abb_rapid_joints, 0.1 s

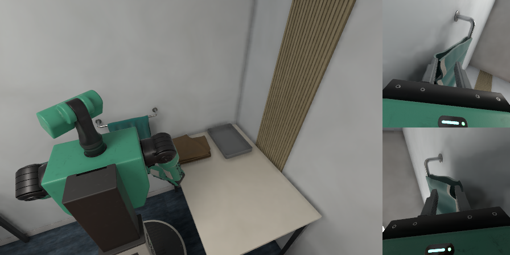R joints 15 11 -40 55 -136 -97 67, 572 -222 103, 47 -21 86, 88 0 -48, 35. L joints 31 4 -77 42 -124 -101 49, 581 19 103, 47 -12 87, -88 -1 47, 35. Torso joints 654. Base. Camera -543 -177 1080, 74 -26 -62, -35 -94 -2
T_ROB_R: MoveAbsJ [15.1,11.4,-39.5,55.3,-135.8,-97.3,67.2], vmax, fine, tool0;
T_ROB_R: g_MoveTo 35.2;
T_ROB_L: MoveAbsJ [31.2,3.5,-77.2,42.3,-124.2,-101.1,49.1], vmax, fine, tool0;
T_ROB_L: g_MoveTo 35.2;
Set_torso [654.2];
Set_base [0.0,0.0,0.0];

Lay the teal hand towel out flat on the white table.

T_ROB_R: MoveAbsJ [14.7,12.3,-39.5,58.2,-135.7,-95.7,66.0], vmax, fine, tool0;
T_ROB_L: MoveAbsJ [31.3,5.2,-77.2,46.2,-124.3,-99.5,47.3], vmax, fine, tool0;
